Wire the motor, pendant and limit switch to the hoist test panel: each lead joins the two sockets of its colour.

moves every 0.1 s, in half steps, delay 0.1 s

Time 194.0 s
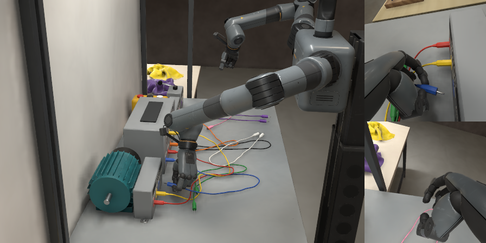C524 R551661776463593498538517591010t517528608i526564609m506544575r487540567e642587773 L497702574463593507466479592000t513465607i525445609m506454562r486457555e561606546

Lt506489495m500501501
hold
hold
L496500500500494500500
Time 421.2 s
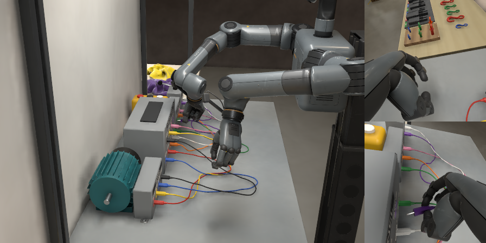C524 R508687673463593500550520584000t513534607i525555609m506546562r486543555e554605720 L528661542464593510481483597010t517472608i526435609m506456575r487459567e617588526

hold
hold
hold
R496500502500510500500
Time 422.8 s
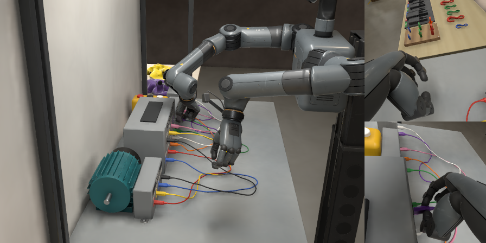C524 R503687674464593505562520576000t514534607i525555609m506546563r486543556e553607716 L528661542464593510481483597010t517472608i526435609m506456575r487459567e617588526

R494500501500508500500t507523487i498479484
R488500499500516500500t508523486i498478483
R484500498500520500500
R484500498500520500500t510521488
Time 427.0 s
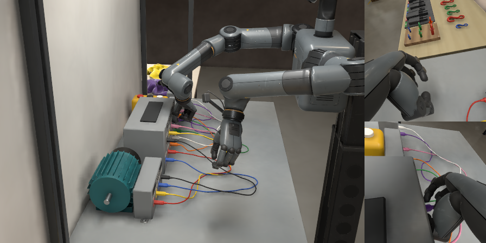C524 R500687674465593506564519574009t514529607i526566609m506543572r487540564e553608713 L528661542464593510481483597010t517472608i526435609m506456575r487459567e617588526

R520486502t506498501
R542474500r500500501
R574464497500500500500t500499500
R595458501500498500500t498500500
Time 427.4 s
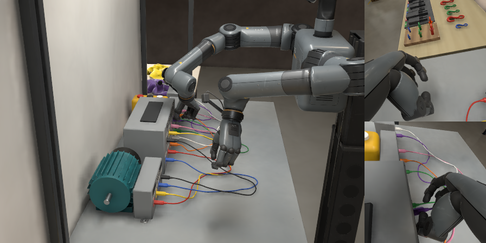C524 R504684674464593506564519574010t520528608i526565609m506543575r487540566e553606717 L527661542464593510481483597010t517472608i526435609m506456575r487459567e617588526

R592460533500496500500
R577466571500494498500t498501500
R559476597502492498500
R547482610502492498500
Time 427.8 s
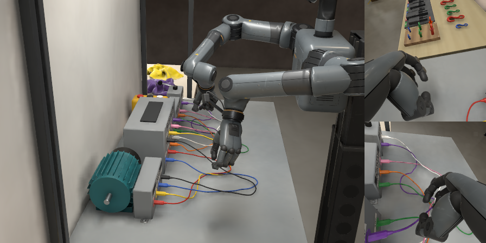C524 R525675684464593504561520577009t518528608i526565609m506543575r487540567e560597738 L528661542464593510481483597010t517472608i526435609m506456575r487459567e617588526

R537484615502492498500
R533484615502490500500 L500500500500498500500
R533484615504490500500
R535484613504490498500
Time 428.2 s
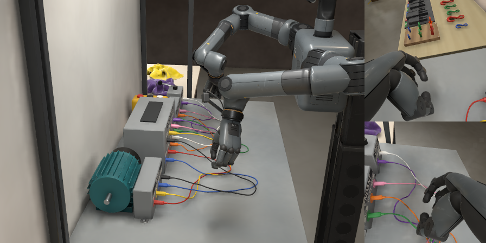C524 R533671708463593502555519581009t517528608i526565609m506543575r487540567e577590758 L527661542464593509481483597010t517472608i526435609m506456575r487459567e616588526

R533484613502490498500
R533484615502490500500
R533484613502490502500
R533484613502490500500
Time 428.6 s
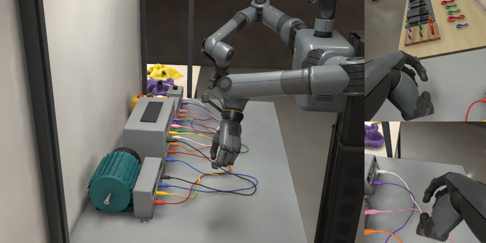C524 R540668733463593500548519586009t517528608i526565609m506543575r487540567e602586771 L527661542464593509481483597010t517472608i526435609m506456575r487459567e617588526

R533484613502490500500
R531484612502492500500
R531482612502492500500
R530484608502494500500
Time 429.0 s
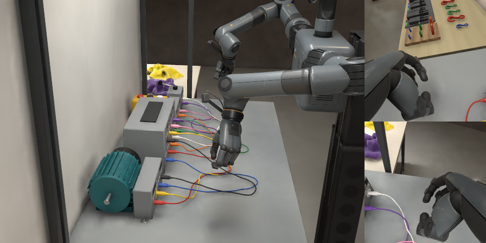C524 R546665758463593498542518589009t517528608i526565609m506543575r487540567e628584775 L528661542464593509481483597010t517472608i526435609m506456575r487459567e617588526

R527488590502496500500e577500491
R521490568502496502500e557506491
R509494535
hold
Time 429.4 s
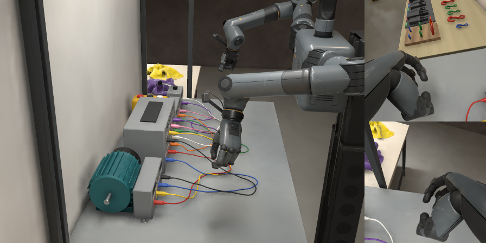C524 R552662775463593497538518591009t517528608i526565609m506543575r487540567e641585773 L528661542464593509481483597010t517472608i526435609m506456575r487459567e616588526

hold
hold
R500500500
hold
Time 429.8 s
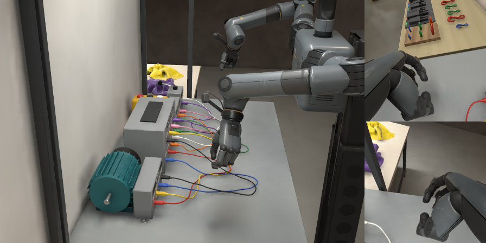C524 R551662776463593498538518591009t517528608i526565609m506543575r487540567e641585773 L527661542464593509481483597010t517472608i526435609m506456575r487459567e617588526

hold
hold
hold
hold
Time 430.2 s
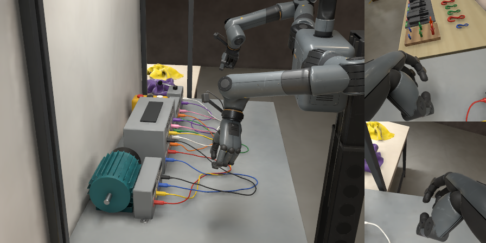C524 R551662776463593498538518591009t517528608i526565609m506543575r487540567e641585773 L528661542464593509481483597010t517472608i526435609m506456575r487459567e617588526

hold
hold
hold
hold
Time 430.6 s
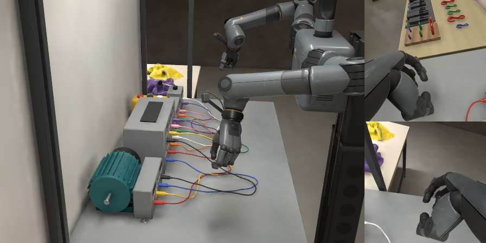C524 R551662776463593498538518591009t517528608i526565609m506543575r487540567e641585773 L528661542464593509481483597010t517472608i526435609m506456575r487459567e617588526

hold
hold
hold
hold
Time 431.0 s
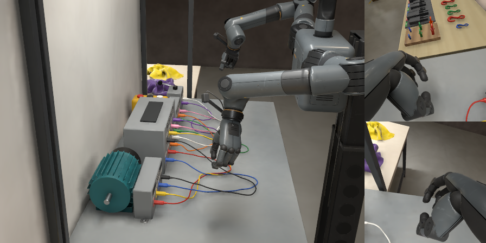C524 R551662776463593498538518591009t517528608i526565609m506543575r487540567e641585773 L528661542464593509481483597010t517472608i526435609m506456575r487459567e616588526

done
